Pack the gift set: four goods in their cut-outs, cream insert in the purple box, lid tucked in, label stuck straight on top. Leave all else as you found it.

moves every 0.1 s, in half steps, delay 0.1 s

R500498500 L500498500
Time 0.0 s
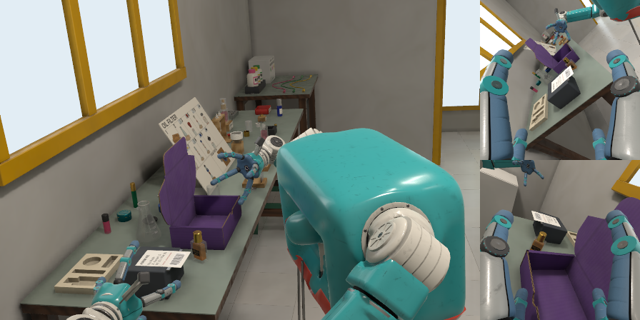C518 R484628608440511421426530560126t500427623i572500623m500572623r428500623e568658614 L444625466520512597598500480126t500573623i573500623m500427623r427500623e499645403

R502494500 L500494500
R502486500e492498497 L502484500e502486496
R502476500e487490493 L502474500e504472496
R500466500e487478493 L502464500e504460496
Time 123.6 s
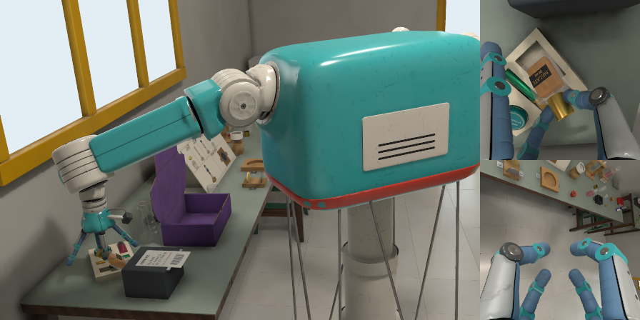C518 R589580672460565565578486561036t500476623i525500623m500525623r475500623e663588611 L401655554498600498545499410016t500513621i584500618m500484622r415500617e421572491

L496512496493500517500
L498512496
L500510498503500494500
L502510498508500481500
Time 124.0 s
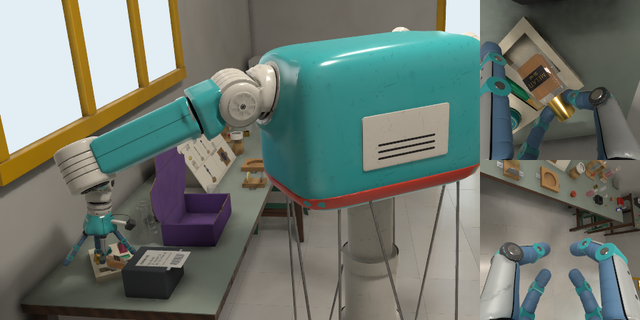C518 R589580672460565565578486561036t500476623i525500623m500525623r475500623e663588611 L400657554489599495544500410016t500513621i584500618m500484622r415500617e421574493

L500510498510500477500t500484491i501500499m500526483
L500510500510500477500
L502508500510500477500
L502508498510500477500
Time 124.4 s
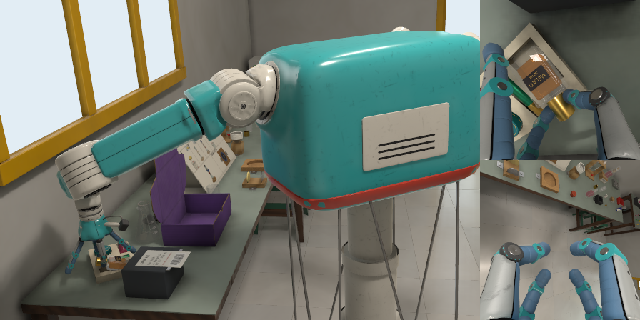C518 R589580672460565565578486561036t500476623i525500623m500525623r475500623e663588611 L400659554506600501545498411016t500514621i582500620m500484622r415500617e422575492

L500506498509500483500
L500504498505500489500
hold
L500500500
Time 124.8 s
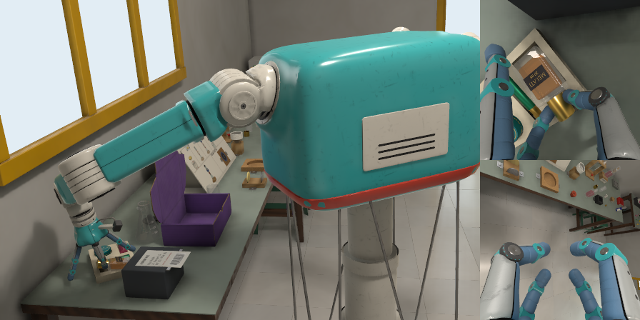C518 R589580672460565565578486561036t500476623i525500623m500525623r475500623e663588611 L401661554518598507545498411016t500513621i581500620m500484622r415500617e423578493

hold
hold
L502500500500500500500
L502500502502500500500
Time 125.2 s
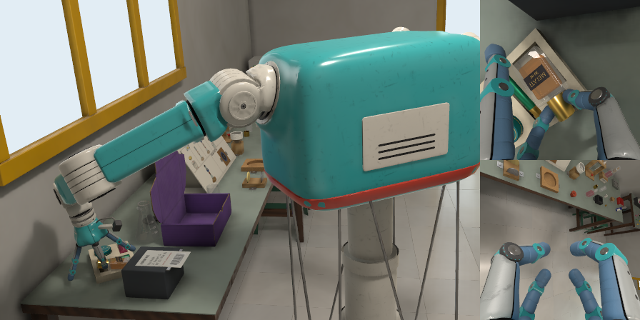C518 R589580672460565565578486561036t500476623i525500623m500525623r475500623e663588611 L401661554519598507544498410016t500514621i581500620m500484622r415500617e423578493

L504498502504500498500
L506498503504500498500
L506498503504500498500
L506498503504500498500
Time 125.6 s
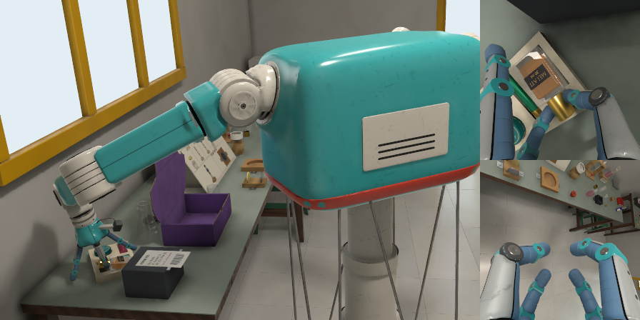C518 R589580672460565565578486561036t500476623i525500623m500525623r475500623e663588611 L402661555521597509544498410016t500514622i581500620m500484622r415500617e423579493

L504502504
L502504502
L500506500
L500506500
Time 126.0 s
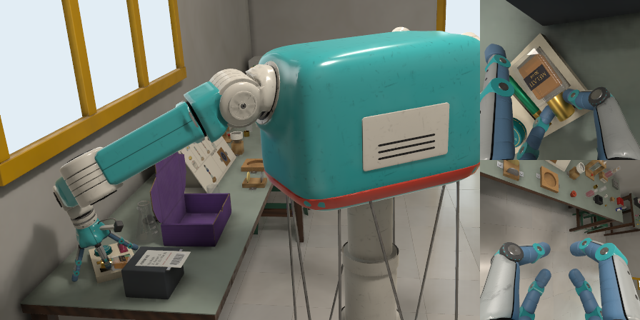C518 R589580672460565565578486561036t500476623i525500623m500525623r475500623e663588611 L403661555522597510544499410016t500514622i581500620m500484622r415500617e423579493

L502504500
L502504500t500488494i503500498m500521488
Lt500496498i501500499m500508497
Lt500501500i501500500m500499500
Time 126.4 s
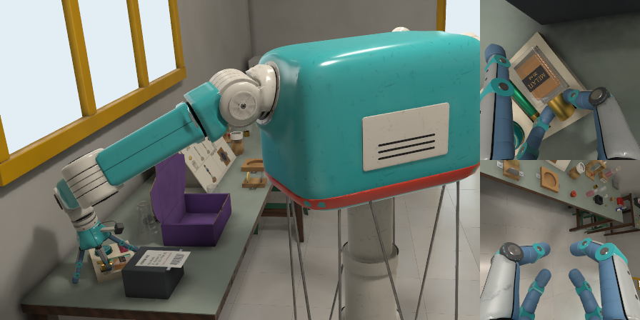C518 R589580672460565565578486561036t500476623i525500623m500525623r475500623e663588611 L403663555522597510544499410016t500514622i581500620m500484622r415500617e424580493

Lt500502500m500498500
Lt500503500m500496500
Lt500503500m500496500
Lt500504500i503500498m500496500r498500499
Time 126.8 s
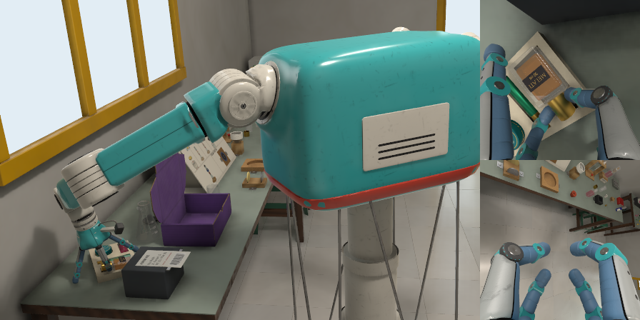C518 R589580672460565565578486561036t500476623i525500623m500525623r475500623e663588611 L403663555522597510544499410021t500517622i581500620m500482622r415500617e424580493

Lm500496501
Lt500504501i502500499
Li500500501m500497501
Li500500501
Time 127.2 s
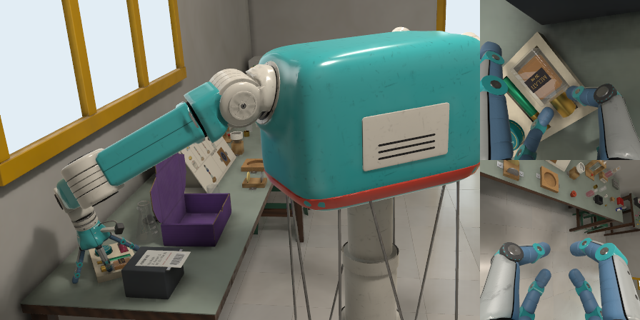C518 R589580672460565565578486561036t500476623i525500623m500525623r475500623e663588611 L403663555522597510544499410026t500519622i584500618m500480622r414500617e424580493

Lm500497501
Lm500497501
L500498500
L500492500i501500499m500497501
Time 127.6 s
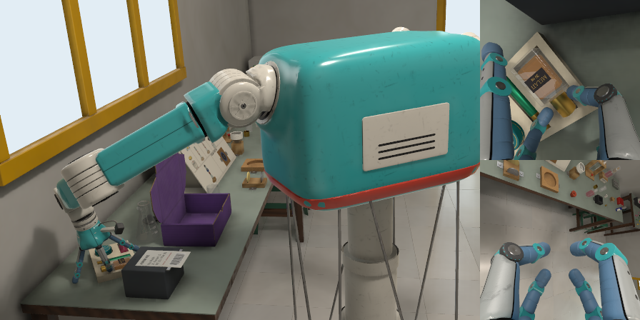C518 R589580672460565565578486561036t500476623i525500623m500525623r475500623e663588611 L403663555522597510544499410028t500520622i582500619m500479622r414500617e424580493

L500484500
L500470498i506500496m500499500r496500497
L502458498502500502500i510500493m500501500r493500495
L502450496507502511500t500501501i509500494m500501500e489456471
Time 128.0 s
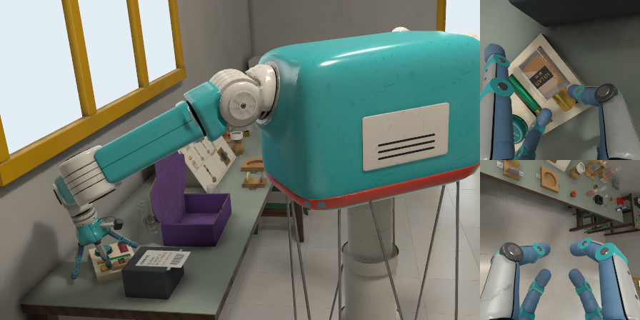C518 R589580672460565565578486561036t500476623i525500623m500525623r475500623e663588611 L403660555522597510544499410031t500521622i581500620m500477623r414500617e423578492

L501448492514504521500i510500492r496500497
L503448488519508534500r496500496
L505450486524510544500i506500495r496500496
L509450489527514552500i506500495
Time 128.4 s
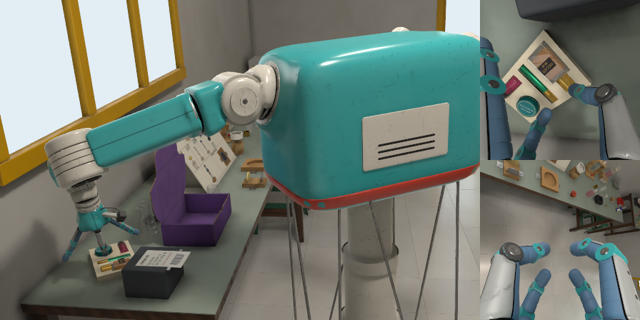C518 R589580672460565565578486561036t500476623i525500623m500525623r475500623e663588611 L402648554502598520539518410031t500522623i590500614m500477623r408500612e422567483

L514454497527518554500e513450449
L519462512525522556500i503500497r495500495e525514445
L514470525523522556500i502500498e533566449
L509480533521518552500
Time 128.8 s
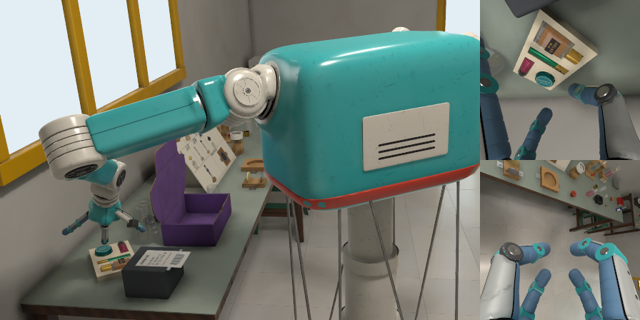C518 R589580672460565565578486561036t500476623i525500623m500525623r475500623e663588611 L405639555469586541512546412031t500522623i595500610m500478623r407500612e425558471

L507490537516516545500r497500497
L507496532511510533500r497500497
L504500520506506522500
L503500510503502510500
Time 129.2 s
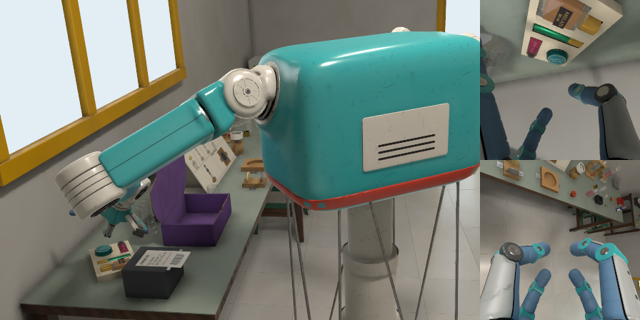C518 R589580672460565565578486561036t500476623i525500623m500525623r475500623e663588612 L406637563451569553489556418031t500522623i596500609m500478623r407500612e431574466

hold
hold
hold
R500498498
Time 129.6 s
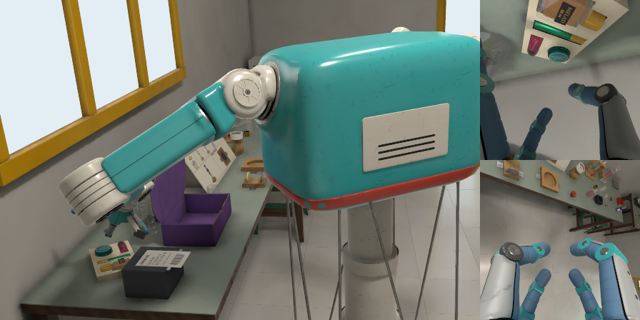C518 R589580672460565565578486561036t500476623i525500623m500525623r475500623e663588612 L406637564450567554487556418031t500522623i596500609m500478623r407500612e432577467

hold
L498496498
hold
hold
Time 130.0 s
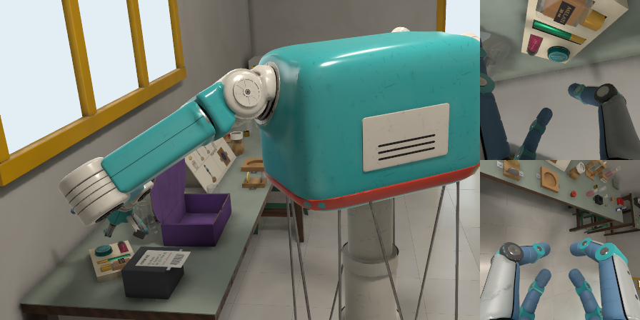C518 R589580672460565565578486561036t500476623i525500623m500525623r475500623e663588612 L406637564450567554487556418031t500522623i596500609m500478623r407500612e432577467

L500498498
hold
Lt500501500m500499500r498500498
Lt500513504i502500499m500487504r496500497
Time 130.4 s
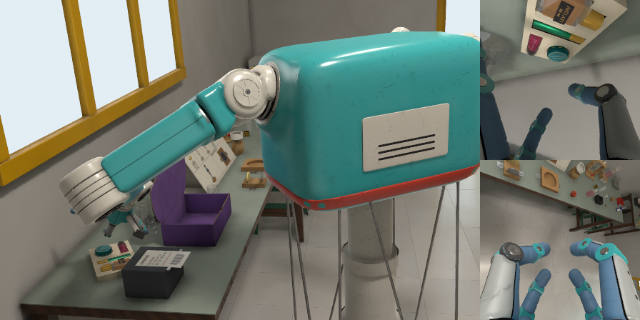C518 R589580672460565565578486561036t500476623i525500623m500525623r475500623e663588612 L406637563450567554487556418031t500522623i596500609m500478623r407500612e432577467

Lt500542502i505500495m500458502r492500493
Lt500564489i507500492m500434488r489500489
Lt500564475i507500492m500435476r489500488
Lt500541475m500454472
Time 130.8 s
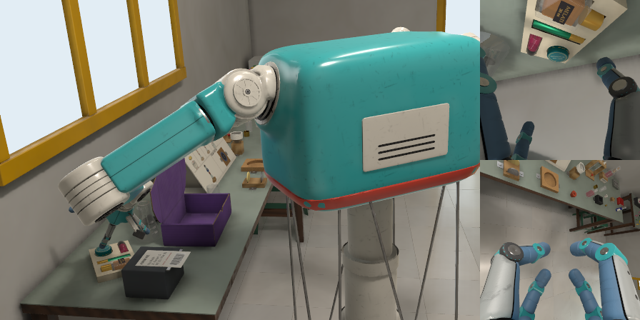C518 R589580672460565565578486561036t500476623i525500623m500525623r475500623e663588612 L406637563450567554487556418126t500574622i599500605m500429623r401500606e432577467

Lt500520482i505500494
hold
hold
Lt500504496
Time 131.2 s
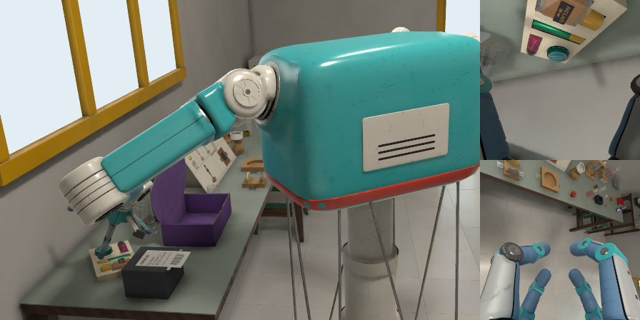C518 R589580672460565565578486561036t500476623i525500623m500525623r475500623e663588612 L406637563450567554487556418126t500600604i603500602m500398603r398500602e432577467

L502498500500502500500
L504498502494504499500t500504496
L506500503485506493500t500498502i498500502m500501501r502500502
L509502509475510488500t500495504
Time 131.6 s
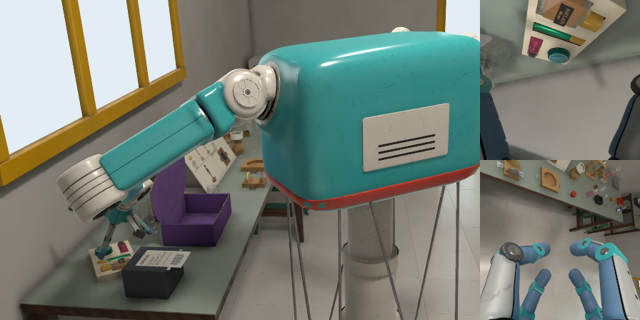C518 R589580672460564565578486561036t500476623i525500623m500525623r475500623e663588612 L406637564451570553486553417126t500603602i603500602m500398603r398500602e431576467

L509510511464516483500r501500501
L503518512456522478500
L493522513449524474500
L481524516449526470500
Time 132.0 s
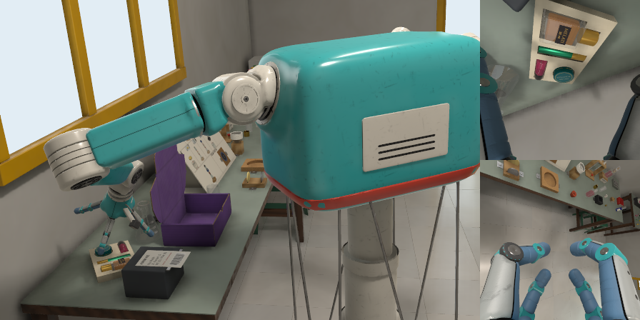C518 R589580672460564565578486561036t500476623i525500623m500525623r475500623e663588612 L407641566468588535480530407126t500598605i598500607m500401606r402500606e423566479

L480524518455526468500t500497502r497500497
L482520518461524471500t500499500i506500493m500495494r494500494
L485516515470522477500i502500497m500498498r499500499
L491512511480516482500t500502499r502500502
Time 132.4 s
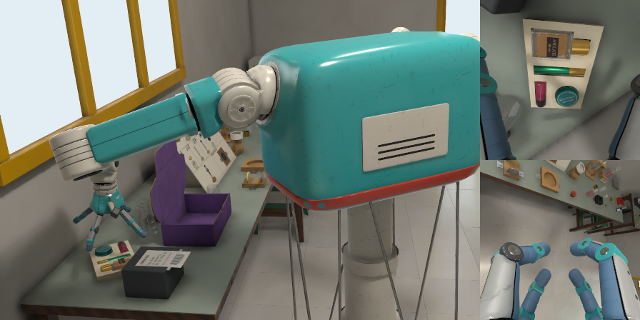C518 R589580672460565565578486561036t500476623i525500623m500525623r475500623e663588612 L404647569493599508466505406126t500596607i599500606m500401605r399500603e419568496

L496508504487510489500i502500498m500500499r503500503
Lm500501501
Li503500497m500501500
Li500500499m500498498
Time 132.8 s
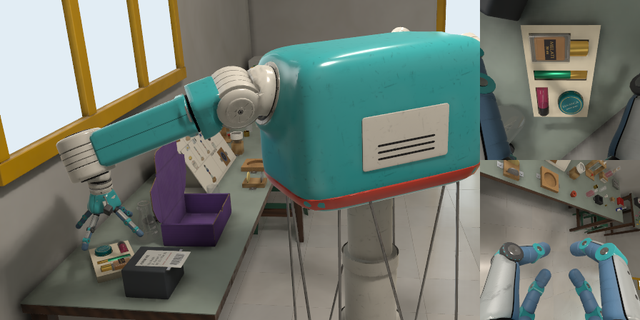C518 R589580672460565565578486561036t500476623i525500623m500525623r475500623e663588612 L403649570500600500461500408126t500598606i599500606m500401606r401500606e419572503

Li499500501
L500500500i499500501
L500506500m500500499
L500514500t500497503i494500505m500501501r504500504
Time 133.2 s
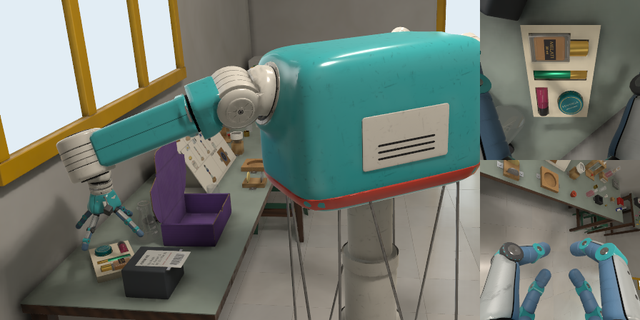C518 R589580672460565565578486561036t500476623i525500623m500525623r475500623e663588612 L403649570500600500461500408126t500598606i599500606m500400605r401500606e419572503

L500526500t500500499i501500499m500496496r499500499
L498538500t500500499i501500499m500498497r500500499
L498542500i502500498m500499499
L500542500m500500499
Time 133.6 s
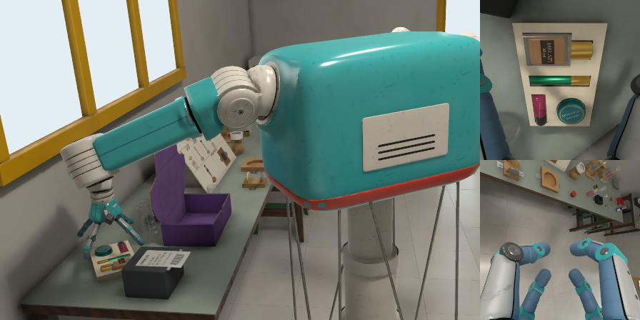C518 R589580672460565565578486561036t500476623i525500623m500525623r475500623e663588612 L403656570500600500461500408126t500597606i598500606m500401606r402500607e420575505

L500538500
L500534498
L500530500m500497497
L500524498m500496496
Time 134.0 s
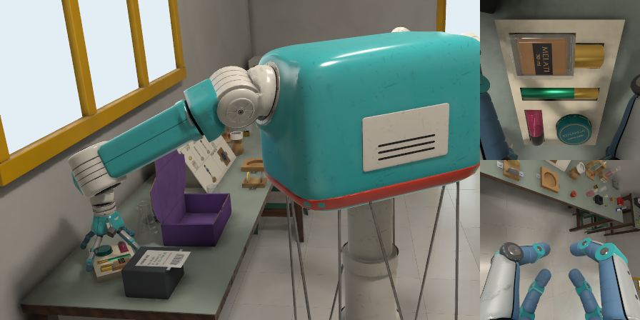C518 R589580672460565565578486561036t500476623i525500623m500525623r475500623e663588612 L403664570500600500461500408126t500596606i598500606m500403608r405500609e422580507

L502516500m500497497
L500508500m500499499
L500502500
hold
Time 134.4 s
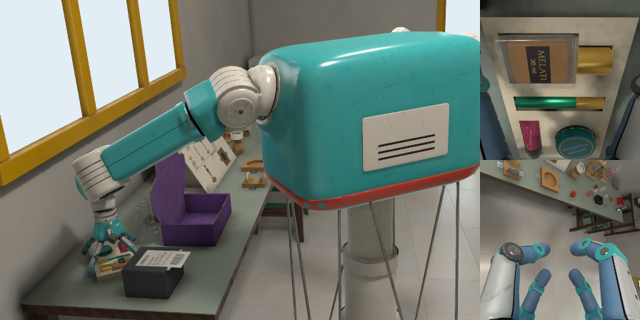C518 R589580672460565565578486561036t500476623i525500623m500525623r475500623e663588612 L402668570500600500461500408126t500596606i598500606m500401606r405500609e424583508

Lt500499501i499500501m500497497r502500502
Lt500497503i495500505m500500501r506500505
Lt500496504i495500504r505500504
L500498498i497500502m500510508r504500502
Lt500498501m500505503
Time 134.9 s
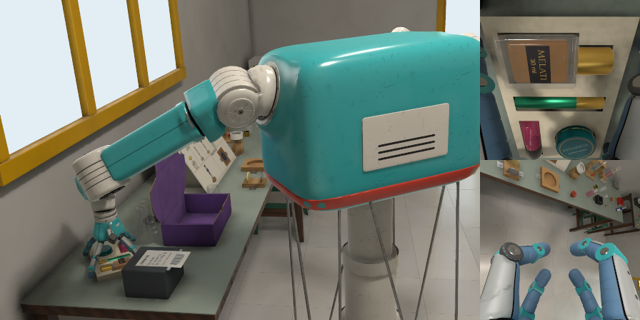C518 R589580672460565565578486561036t500476623i525500623m500525623r475500623e663588612 L403668570500600500461500408126t500593609i594500610m500402606r409500612e424583508

Li498500501m500505503
Lt500498501i495500503m500505503r501500501
Lt500490508i489500508m500512509r505500504
Lt500488509i489500507m500512508
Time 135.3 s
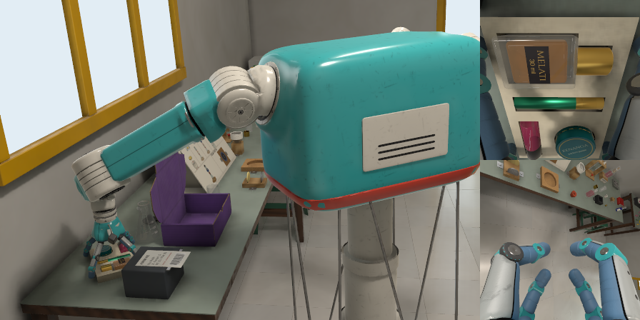C518 R589580672460565565578486561036t500476623i525500623m500525623r475500623e663588612 L402668570500600500461500408126t500591611i591500612m500410612r411500613e424583508

Lt500494505i503500498m500500499r506500505
Lt500499501i501500499m500506503r505500503
Lt500496502i496500502m500511506r510500505
Lt500493503i488500507m500517509r514500506
Lt500492503i488500506
hold
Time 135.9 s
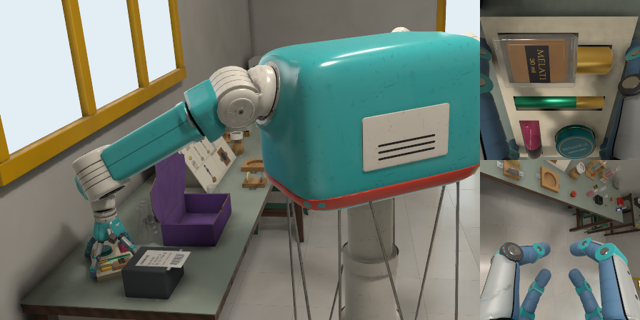C518 R589580672460565565578486561036t500476623i525500623m500525623r475500623e663588612 L402668570500600500461500408126t500586616i588500613m500414615r415500616e424583508

Li490500505m500516507
hold
Lm501515507
L502496498m501515507
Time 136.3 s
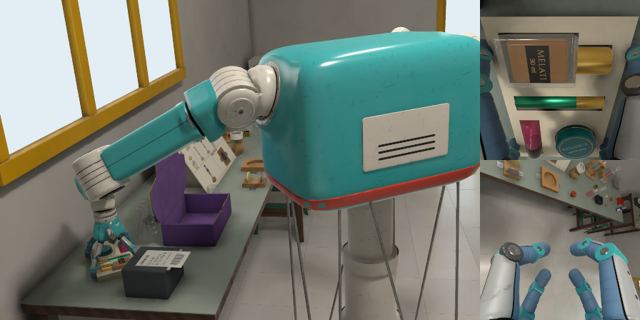C518 R589580672460565565578486561036t500476623i525500623m500525623r475500623e663588612 L403668570500600501461501408126t500584616i586500614m500415615r416500616e424583508

L502488498
L500472498
L498452496
L495430490
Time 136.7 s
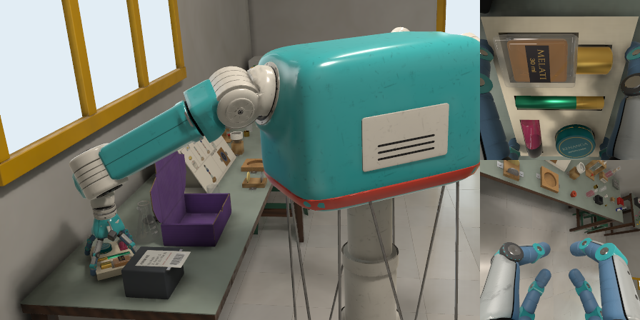C518 R589580672460565565578486561036t500476623i525500623m500525623r475500623e663588612 L403665570500600500461500408126t500584616i586500614m500415615r416500616e423582507

L495408486i490499506m501515507r511499505
L494386482
L496372482
L505366486
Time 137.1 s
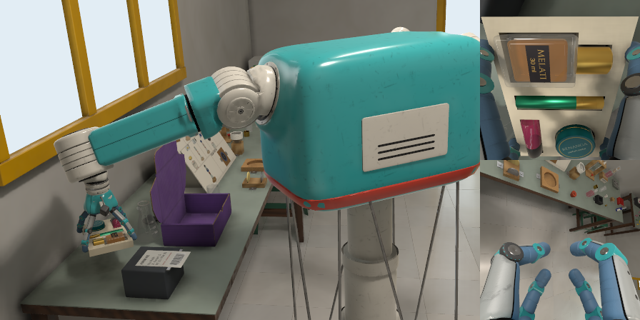C518 R589580672460565565578486561036t500476623i525500623m500525623r475500623e663588612 L401644567500600500461500408126t500584616i586500615m500415615r416500616e419570501

L513368491
L526370502
L541376512
L558386525
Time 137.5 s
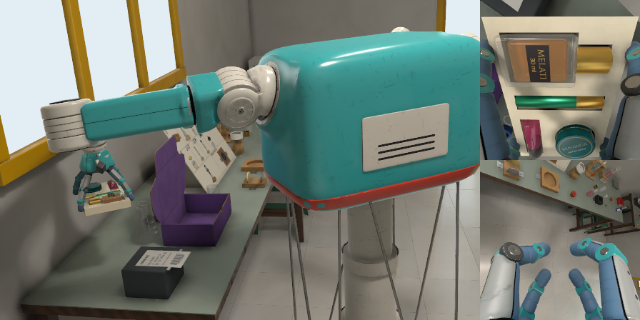C518 R589580672460565565578486561036t500476623i525500623m500525623r475500623e663588612 L405616567499600500461500408126t500584616i586500615m500415615r416500616e417554496

L574400535t501495503i489499505m501515507r511499505
L587418546500502498500t501495503i489499505m501515507r511499505
L595436554t501495503i490499505m501515507r511499505
L602456561t501495503i490499505m501515507r511499505
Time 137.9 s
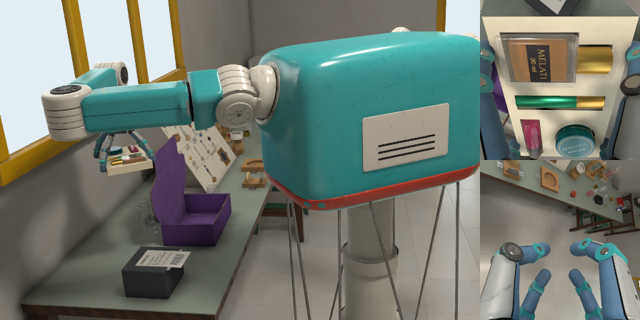C518 R589580672460565565578486561036t500476623i525500623m500525623r475500623e663588612 L422597575500600501460500408126t500584615i585500615m500415616r416500616e416549501

L608470566i491499505m501515507r511499505e505520598
L611484570t501494503i491499505m501515507r511499505e511510603
L609496570t501494503i491499505m501515507r511499506e520500607
L609508572t501494503i490499505m501515507r511499506e530508612
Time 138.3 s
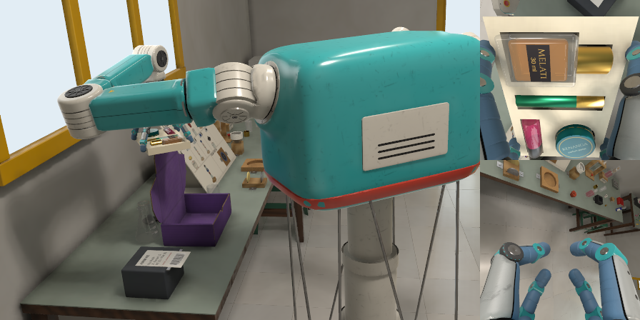C518 R589580672460565565578486561036t500476623i525500623m500525623r475500623e663588611 L445592590499600500460500408126t500584616i585500615m500415616r416500616e417553522

L605516575t501495503i490499505m501515507r511499506e538502609
L599528577500500498500t501495503i490499505m501515507r511499505e545510602
L592536580t501495503i491499505m501515507r511499505
L582548583t501494503i491499505m501515507r511499505
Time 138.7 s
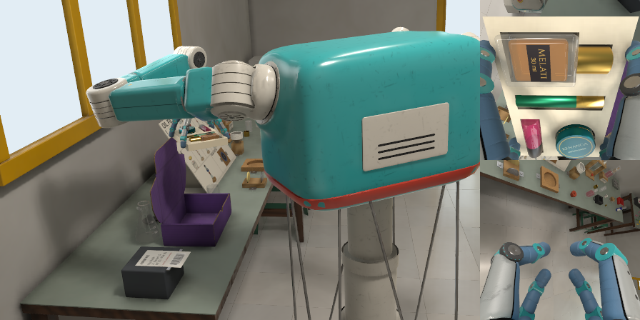C518 R589580672460565565578486561036t500476623i525500623m500525623r475500623e663588612 L467598607500600500460500408126t500585616i585500615m500416616r416500616e425554545

L568558588t501494503i491499505m501515507r511499505
L548560584t501494503i490499505m501515507r511499505
L529556574t501495503i490499505m501515507r511499505
L511544555t501495503i490499505m501515507r511499506
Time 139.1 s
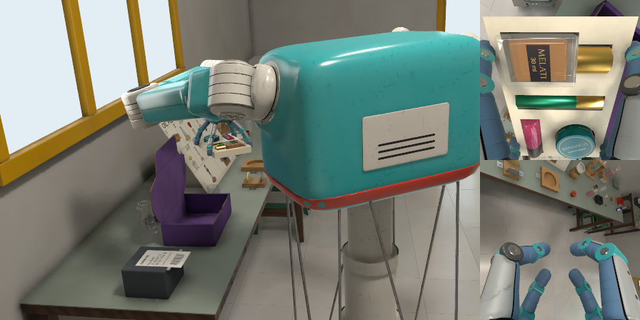C518 R589580673460565565578486561036t500476623i525500623m500525623r475500623e663588612 L480611626500600500460500408126t500584616i585500615m500416616r416500616e440562564

L501528536t501495503i491499505m501515507r511499506
L498514518t501494503i491499505m501515507r511499506
Lt501494503i491499505m501515507r511499506
Lt501494503i490499505m501515507r511499505
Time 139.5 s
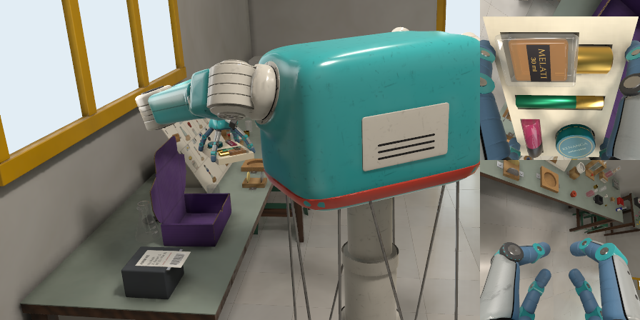C518 R589580672460565565578486561036t500476623i525500623m500525623r475500623e663588611 L481617633500600500460500408126t500584616i585500615m500416616r416500616e447564569

Lt501495503i490499505m501515507r511499505
Lt501495503i490499505m501515507r511499505
Lt501495503i490499505m501515507r511499505
hold
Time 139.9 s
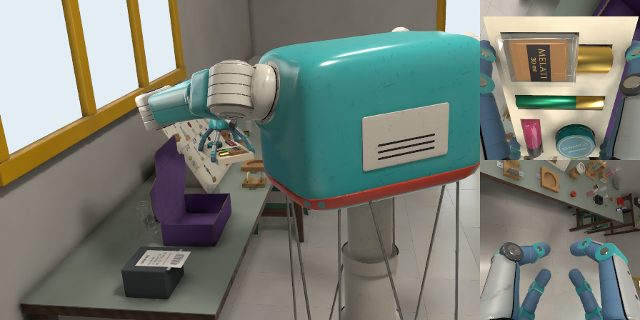C518 R589580672460565565578486561036t500476623i525500623m500525623r475500623e663588611 L481617633500600500460500408126t500585616i585500615m500416616r416500616e447565569

L502494498
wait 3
B500500498
B500500491
B500500479
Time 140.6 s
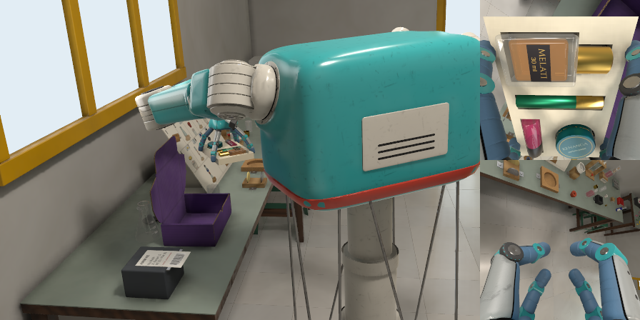C518 R589580672461565565578486561036t500476623i525500623m500525623r475500623e663588611 L481617633500600500460500408126t500585616i585500615m500416616r416500616e447565569

B500500465
R504496496 L504494498 B500499453
R504498498 B500497444
B500495436
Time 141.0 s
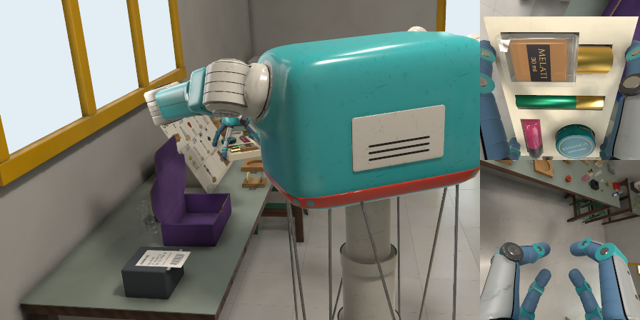C518 R604580668468564569584486552036t500476623i525500623m500525623r475500623e670588602 L493617641500600500450500413126t500585616i585500615m500416616r416500616e450565579

R502498500 B500493430
L502496500 B500491428
B500488428
B500486430
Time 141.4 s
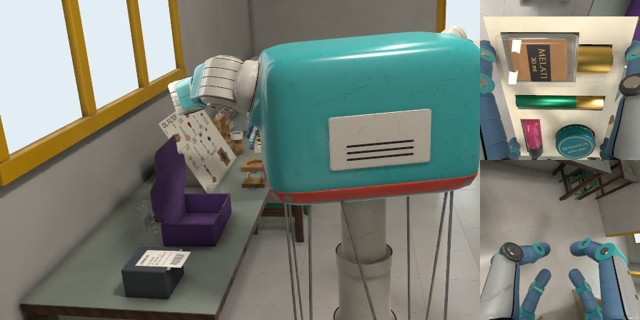C518 R632579655484564575594486532036t500476623i525500623m500525623r475500623e682588577 L517617653500600500433500426126t500585616i585500615m500416616r416500616e462564601

B499483435
R500498500 B498480443
B497478452
B497476457
